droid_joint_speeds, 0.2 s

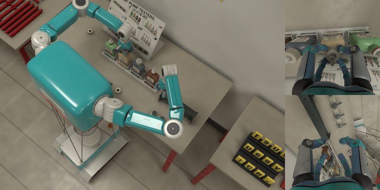R joints 63 89 -44 124 104 -97 -67, 356 -357 281, 1 1 -100, -49 87 0, 50, tips 0 -32 123, 32 0 123, 0 32 123, -32 0 123. L joints 88 28 -79 92 -90 84 -143, 434 34 161, 0 1 -100, -73 68 1, 37, tips 0 25 123, 25 0 123, 0 -25 123, -25 0 123. Torso joints 473. Base. Camera -311 -728 1796, 33 26 -91, 69 -72 4

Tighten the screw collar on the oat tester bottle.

[0.00, 0.00, 0.00, 0.00, 0.00, 0.00, 0.00, 0.60, 0.000, 0.000, 0.000, 0.000, 0.000, 0.000, 0.000, 0.000, 0.000, 0.000, 0.000, 0.000, -0.02, 0.03, 0.02, 0.02, -0.01, -0.03, 1.98, 0.65, 0.000, 0.009, 0.000, 0.008, 0.000, 0.000, 0.000, -0.008, 0.000, -0.013, 0.000, 0.000, 0.000, 0.000, 0.000, 0.00]
